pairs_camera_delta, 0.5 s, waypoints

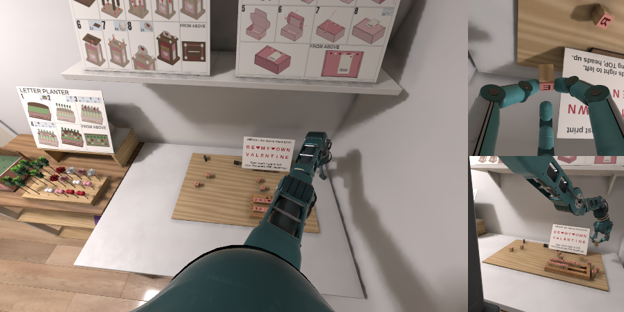R 345 22 858, -7 21 98, -92 -39 2, 25, tips 0 -18 152, 17 10 153, -22 13 153. Base. Camera 807, 0 -64 -76

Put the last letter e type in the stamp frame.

position x=+0 y=-20 z=-23 grip=-14 thumb thumb_x=+0 thumb_y=+6 thumb_z=-3 index index_x=-7 index_y=-4 index_z=-3 middle middle_x=+0 middle_y=+0 middle_z=+0 | base forward=+0 left=+0 turn_left=+0.0
